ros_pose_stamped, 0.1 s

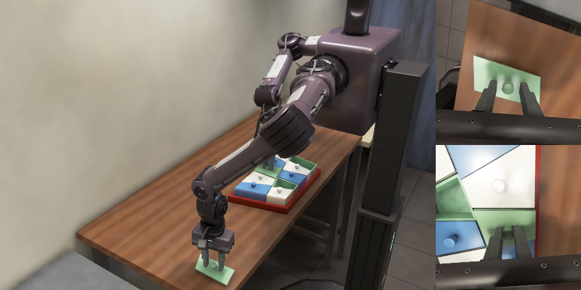R 314 2 924, 0 0 -100, 100 1 0, 17. L 217 509 879, 0 0 -100, 98 22 0, 36. Base. Camera -308 1244 1739, 50 -73 -46, -83 -56 -1
right_pose: {position: {x: 0.3140, y: 0.0025, z: 0.9244}, orientation: {x: 0.703, y: 0.711, z: -0.003, w: 0.000}}
right_gripper: {position: 0.0167}
left_pose: {position: {x: 0.2172, y: 0.5093, z: 0.8788}, orientation: {x: -0.626, y: -0.780, z: 0.002, w: 0.001}}
left_gripper: {position: 0.0358}
base: {forward: 0.0000, left: 0.0000, turn_left: 0.000}

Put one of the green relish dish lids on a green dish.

right_pose: {position: {x: 0.3130, y: 0.0018, z: 0.9214}, orientation: {x: 0.703, y: 0.711, z: -0.001, w: -0.001}}
right_gripper: {position: 0.0357}
left_pose: {position: {x: 0.2166, y: 0.5088, z: 0.8768}, orientation: {x: -0.627, y: -0.779, z: 0.002, w: 0.001}}
left_gripper: {position: 0.0098}
